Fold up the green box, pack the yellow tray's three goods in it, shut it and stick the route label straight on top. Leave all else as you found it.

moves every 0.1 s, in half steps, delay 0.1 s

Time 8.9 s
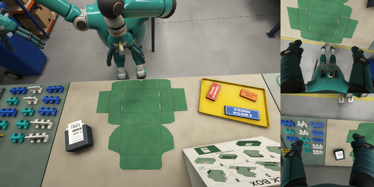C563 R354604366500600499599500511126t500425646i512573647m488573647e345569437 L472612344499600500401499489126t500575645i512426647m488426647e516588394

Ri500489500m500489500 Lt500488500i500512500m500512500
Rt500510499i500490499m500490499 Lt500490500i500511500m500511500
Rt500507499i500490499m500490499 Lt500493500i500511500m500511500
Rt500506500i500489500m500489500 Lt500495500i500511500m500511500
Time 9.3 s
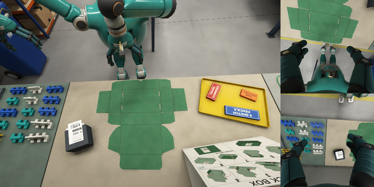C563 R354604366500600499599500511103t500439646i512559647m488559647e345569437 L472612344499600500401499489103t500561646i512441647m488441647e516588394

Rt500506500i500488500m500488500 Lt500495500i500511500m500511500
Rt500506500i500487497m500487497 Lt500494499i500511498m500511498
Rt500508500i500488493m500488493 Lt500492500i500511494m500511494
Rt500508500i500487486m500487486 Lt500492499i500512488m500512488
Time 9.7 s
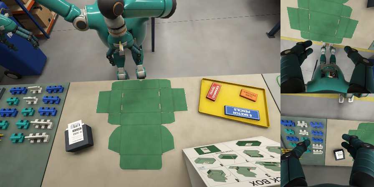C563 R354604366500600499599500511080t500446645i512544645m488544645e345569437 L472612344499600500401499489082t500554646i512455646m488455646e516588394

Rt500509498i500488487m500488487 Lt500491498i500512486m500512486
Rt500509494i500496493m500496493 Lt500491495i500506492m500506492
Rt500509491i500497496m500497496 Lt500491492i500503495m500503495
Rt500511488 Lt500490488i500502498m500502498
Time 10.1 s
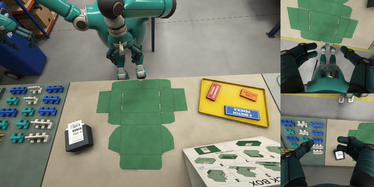C563 R354604366500600499599500511057t500458642i512532632m488532632e345569437 L472612344499600500401499489057t500543642i512468633m488468633e516588394

Rt500511494i500499499m500499499 Lt500489492i500501499m500501499
Rt500509499i500493498m500493498 Lt500489499i500506497m500506497
Rt500498500i500499500m500499500 Lt500501500i500501500m500501500
Rt500499495i500501500m500501500 Lt500502496
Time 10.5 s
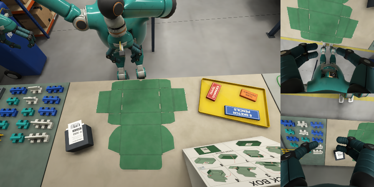C563 R354604366500600499599500511041t500470634i512528630m488528630e345569437 L472612344499600500401499489041t500530634i512472630m488472630e516588394

Rt500500496i500502501m500502501 Lt500501495i500498501m500498501
Rt500505498i500496499m500496499 Lt500497498i500504499m500504499
Rt500500499i500501500m500501500 Lt500491498i500508497m500508497
Rt500503498i500499500m500499500 Lt500498499i500500499m500500499
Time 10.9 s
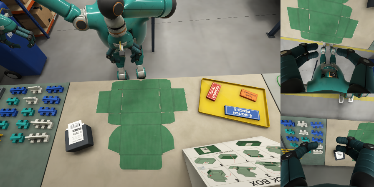C563 R354604366500600499599500511040t500470631i512527630m488527630e345569437 L472612344499600500401499489041t500530630i512472630m488472630e516588394

Rt500498499i500503501m500503501 Lt500502499i500496501m500496501
hold
Lt500503500
hold
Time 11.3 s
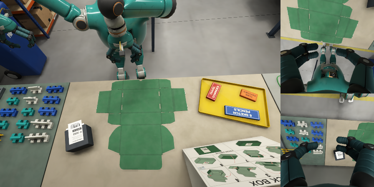C563 R354604366500600499599500511043t500469629i512530631m488530631e345569437 L472612344499600500401499489043t500530629i512471631m488471631e516588394

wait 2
B502504498
B505511495
B509518491
B512523488
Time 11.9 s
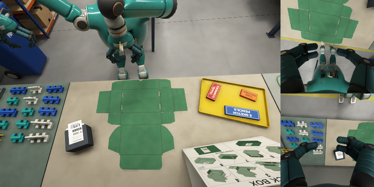C563 R355604366501600499600499510044t500469629i512530631m488530631e347569437 L473612343499600500401499490043t500531629i512470631m488470631e518588393

B515528486
B517531485
B517533484
B517534483
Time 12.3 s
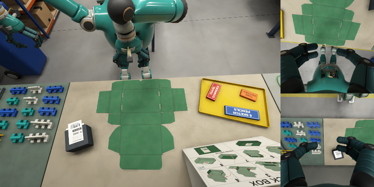C563 R364604365500600499600500505044t500469629i512530631m488530631e357569436 L481612336499600500400499494043t500531629i512470631m488470631e526588385

B517533483
B516529485
B513525487
B510520490
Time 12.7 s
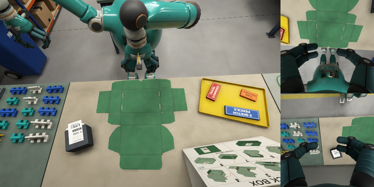C563 R373604363500600499600500500044t500469629i512530631m488530631e370569435 L489612329499600500400499499043t500531629i512470631m488470631e536588375

B507514493
B504507497
hold
hold
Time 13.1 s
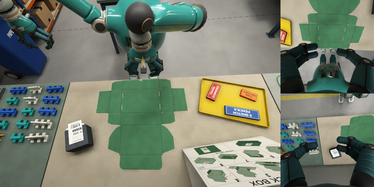C563 R377604362500600499600500499044t500469629i512530631m488530631e376569434 L492612326499600500400499501043t500531629i512470631m488470631e541588371

hold
hold
hold
hold
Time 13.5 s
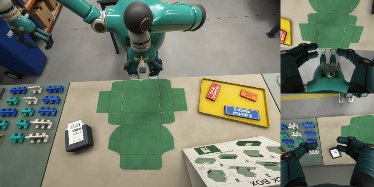C563 R376604362500600499600500499044t500469629i512530631m488530631e376569434 L491612326499600500400499501043t500531629i512470631m488470631e541588371

hold
hold
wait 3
R503502499499496497500
R504504498496492495500
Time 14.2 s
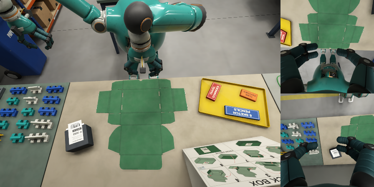C563 R376604362501600499600499499044t500469629i512530631m488530631e376569434 L491612326499600500400499501043t500531629i512470631m488470631e541588371

R508504496496488492500e496502507
R511504495493484488500e497500508
R513506495492482487500e493502510
R514508493490478486500e489506512
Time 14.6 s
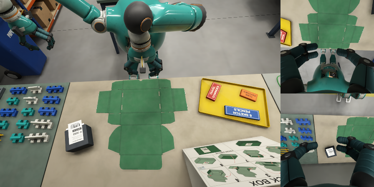C563 R379605361508600495599493509044t500469629i512530631m488530631e375569435 L491612326499600500400499501043t500531629i512470631m488470631e541588371

R517508492487474484500e487508513
R521506490485472480500e485510514
R524504490481470478500e483510515
R528504487477468477500e482512517
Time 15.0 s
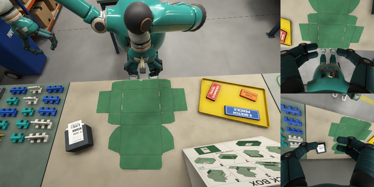C563 R383606359522597488594482530044t500469629i512530631m488530631e372571437 L491612326499600500400499501043t500531629i512470631m488470631e541588371

R531502487475466476500e482514517
R532500485471464475500e480516515
R534494485466464475500e477518516
R536490483463464473500e477520516
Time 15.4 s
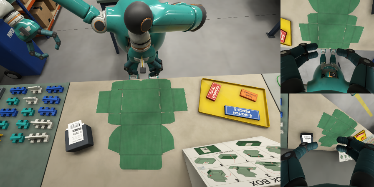C563 R390606356543587477578476557044t500469629i512530631m488530631e368573441 L491612326499600500400499501043t500531629i512470631m488470631e541588371

R538486482459466472500e477522516
R538482480454468471500e474524516
R536478479451472472500e474526514
R533474479449476473500e475526512
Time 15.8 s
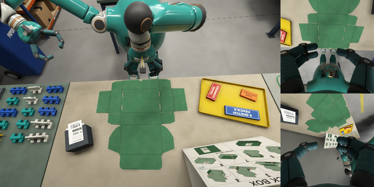C563 R399602351566567466556485581044t500469629i512530631m488530631e363578444 L491612326499600500400499501043t500531629i512470631m488470631e541588371

R530470477446480473500e476528510
R526466476445484475500e476530508
R521466476444490476500e475532505
R518468473445496477500e475532505
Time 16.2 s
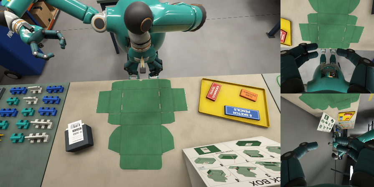C563 R406595346582536455544510589044t500469629i512530631m488530631e358584446 L491612326499600500400499501043t500531629i512470631m488470631e541588371

R515470471447502479500e476532500
R509474470450508481500e478532497
R504480469455514484500e479534495
R502488465460518488500e481532492
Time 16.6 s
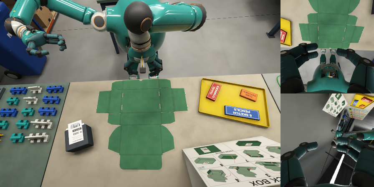C563 R408588339583504445550536579044t500469629i512530631m488530631e353591446 L491612326499600500400499501043t500531629i512470631m488470631e541588371

R502496465465520491500
R501506462472524495500
R505516460478528500500
R509528458486528503500
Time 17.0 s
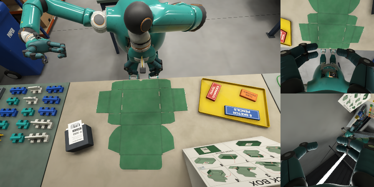C563 R409587331573485433564550559044t500469629i512530631m488530631e349598443 L491612326499600500400499501043t500531629i512470631m488470631e541588371

R515542457498528506500
R521554459510526509500
R529562464521520512500
R538564472531514511500
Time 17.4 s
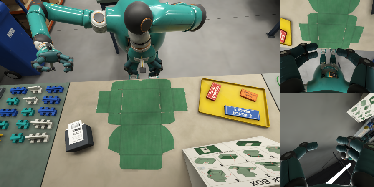C563 R412597322559490420571552547044t500469629i512530631m488530631e346604437 L491612326499600500400499501043t500531629i512470631m488470631e541588371

R541566482537508510500
R542568492545506509500
R540572501552504509500e507506457
R534572506556504506500e509496458
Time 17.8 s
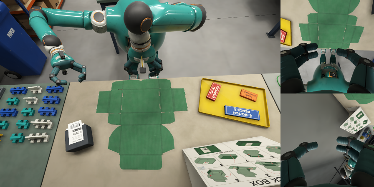C563 R421612318554518418571542557044t500469629i512530631m488530631e346608428 L491612326499600500400499501043t500531629i512470631m488470631e541588371

R528580512562506505500e514490454
R517582514564510505500e516488455
R503574517563516504500e516488458
R492568519561522503500e517490461
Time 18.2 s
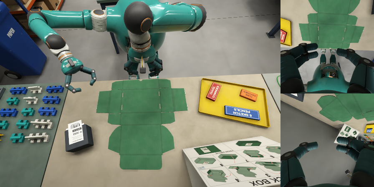C563 R426630321549554431574517565044t500469629i512530631m488530631e348606419 L491612326499600500400499501043t500531629i512470631m488470631e541588371

R488562521558524503500e517490463
R483556522555526504500e519488465
R479548524554530505500e518490466
R478542526549530506500
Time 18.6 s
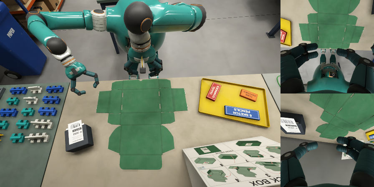C563 R422643326537580452585492552044t500469629i512530631m488530631e352604412 L491612326499600500400499501043t500531629i512470631m488470631e541588371

R479536527545530509500
R480528525542528509500
R480522525537526510500
R482518524532524510500
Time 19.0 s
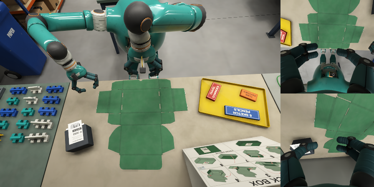C563 R418651332524594475595483528044t500469629i512530631m488530631e355603405 L491612326499600500400499501043t500531629i512470631m488470631e541588371

R483514522528522509500
R487510520525520510500
R488506518520518509500
R490504515516514508500
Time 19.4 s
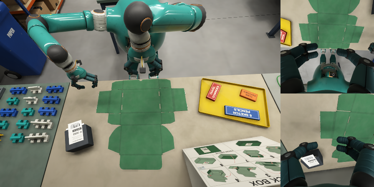C563 R414654338514599491599486509044t500469629i512530631m488530631e358602401 L491612326499600500400499501043t500531629i512470631m488470631e541588371

R492502512513510506500
R494502508509508504500
R497500505506506502500
R498500503503502502500
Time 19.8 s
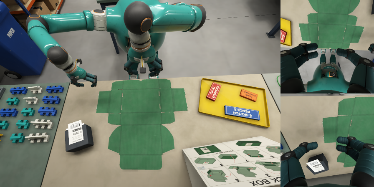C563 R412654340510599499599490500044t500469629i512530631m488530631e359602399 L491612326499600500400499501043t500531629i512470631m488470631e541588371

hold
hold
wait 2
L497502501501500503500
L492504502501502506500
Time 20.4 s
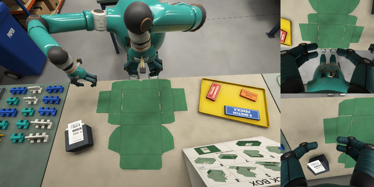C563 R412654340509600500600491500044t500469629i512530631m488530631e360601399 L491612326499600500400499501043t500531629i512470631m488470631e541588371

L485506504502504511500
L477508506504506515500e512502501
L473510508505508521500e517502500
L468508512505508525500e522508496
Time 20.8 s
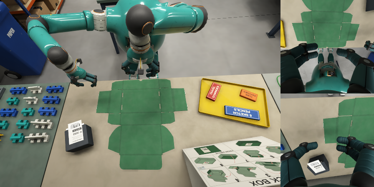C563 R412654340510600500600490500044t500469629i512530631m488530631e360601399 L487614327490599502401490504043t500531629i512470631m488470631e542589370

L462510518508508527500e524512497
L455506523511508534500e527510496
L452504525513506538500e531514497
L450496531515504542500e534516496
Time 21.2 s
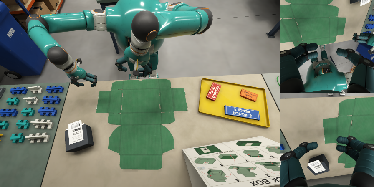C563 R412654340510600500600490500044t500469629i512530631m488530631e360601399 L477615332468594510406467508043t500531629i512470631m488470631e547591370

L449488536519504544500e536520497
L450480541524502547500e537518499
L452470542527498550500e540522498
L458460541530494552500e543520500
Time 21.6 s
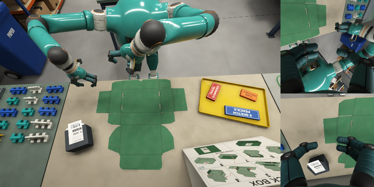C563 R412654340509600500600491500044t500469629i512530631m488530631e360601399 L466611340440576524422437503043t500531629i512470631m488470631e555594369

L461450539535490552500e547520505
L469444532540486551500e547524505
L480438523546482550500e549526506
L490434508551476549500e553526511
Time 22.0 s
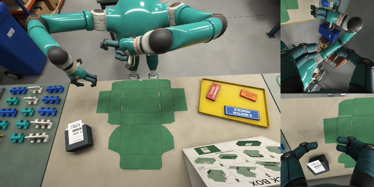C563 R412654340510600500600490500044t500469629i512530631m488530631e360601399 L457599348414540533452416476043t500531629i512470631m488470631e564599370

L498438492556472545500e552528513
L507442476560468540500e546522514
L514448458564464538500e545520516
L519464443568460531500e542520516
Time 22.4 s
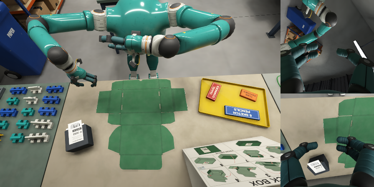C563 R412654340510600500600490500044t500469629i512530631m488530631e360601399 L457585345402498520489425434044t500531629i512470631m488470631e575603372

L525480430568458524500e537514517
L531500422570456518500e532510517
L534516417573456513500e526506515
L538530419572456508500
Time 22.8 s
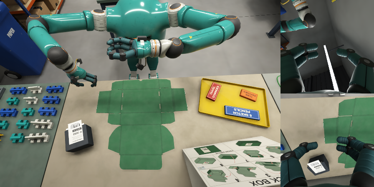C563 R412654340510600500600490500044t500469629i512530631m488530631e360601399 L463581328404480481524469408044t500531629i512470631m488470631e583606376

L538550422573456503500
L539558435569458501500e512502508
L542572449570460497500e508502506
L547582462569462491500e507496507
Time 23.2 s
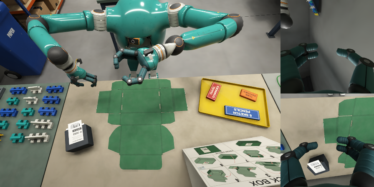C563 R412654340509600500600491500044t500469629i512530631m488530631e360601399 L472593312416499446553519417044t500531629i512470631m488470631e586606379

L552586477564464488500e504490508
L557594490562466484500e506490509
L564596502559468480500e508490510
L575596514557472473500e511492512
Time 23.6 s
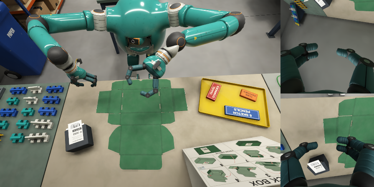C563 R412654340510600500600490500044t500469629i512530631m488530631e360601399 L484614308434536434574545450044t500531629i512470631m488470631e588605380

L585594524552474470500e513490516
L594588532548478468500e517492518
L601580537547482466500e517488521
L606574543545486465500e522492525
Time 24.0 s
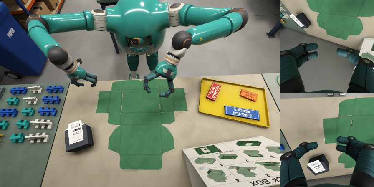C563 R412654340510600500600490500044t500469629i512530631m488530631e360601399 L504634314457572445590540482044t500531629i512470631m488470631e591604384

L609564549543490469500e523492527
L607554553541494472500e523490530
L600542553538498475500e523492530
L591534552535500480500e521498526
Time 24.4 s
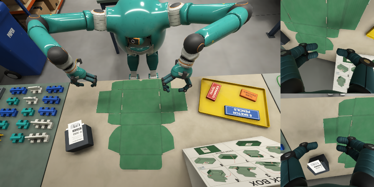C563 R412654340510600500600490500044t500469629i512530631m488530631e360601399 L528648325479593469598522498044t500531629i512470631m488470631e597602390

L580528549533502484500e518498524
L567522548529502489500e516498523
L552514540523502491500e514500519
L541510532519502493500e510500514
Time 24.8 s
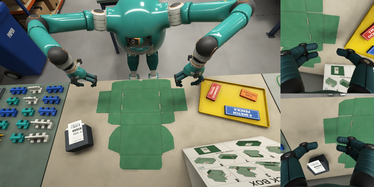C563 R412654340509600500600491500044t500469629i512530631m488530631e360601399 L544654336488599491599512500044t500531629i512470631m488470631e601601396

L529508525515502496500e506500509
L517504514508500498500
L506502506
hold
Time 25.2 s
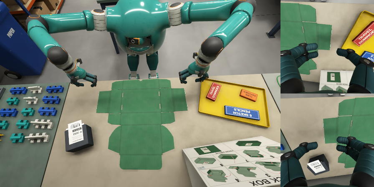C563 R412654340510600500600490500044t500469629i512530631m488530631e360601399 L550655341490600500600510500044t500531629i512470631m488470631e603601399

L500500500
hold
R501502498
R501528484 L500528483
R499566463 L500568461
R499590448e517524463 L500592447
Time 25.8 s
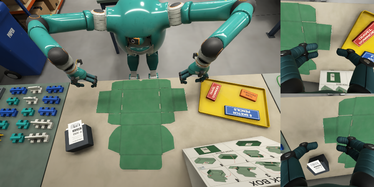C563 R412656339510600500600490500044t500469629i512530631m488530631e360602398 L550657340490600499600510500044t500531629i512470631m488470631e603602398

R501594445e522526460 L501594445500502500500e479524459
R503592446e522530460 L501592448
R499592448 L500590450
R499566463 L500566464
